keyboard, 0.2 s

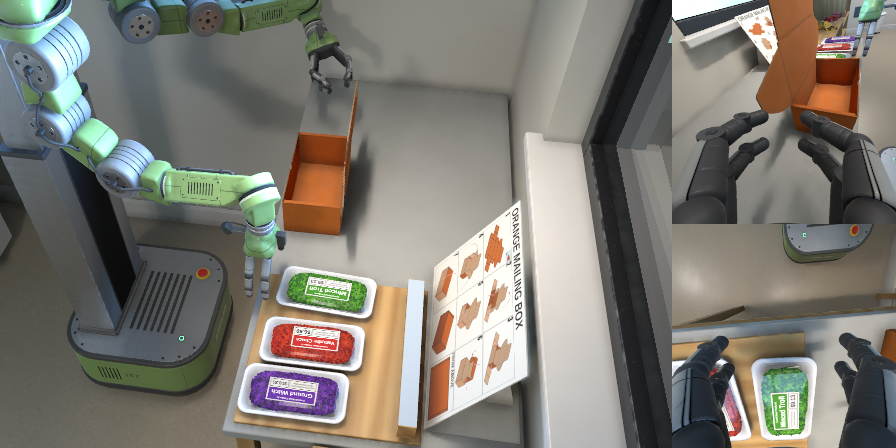R -144 1248 964, 0 100 2, 19 -2 98, 124, tips 18 -70 147, 18 70 147, -18 70 146, -18 -70 147. L 17 1139 1508, 35 42 -83, -93 21 -29, 34, tips 19 25 146, 18 -25 147, -18 -25 147, -18 25 146. Base. Camera 2104, 1 75 66, 100 -1 0

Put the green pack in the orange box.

R> d1 f6 x1
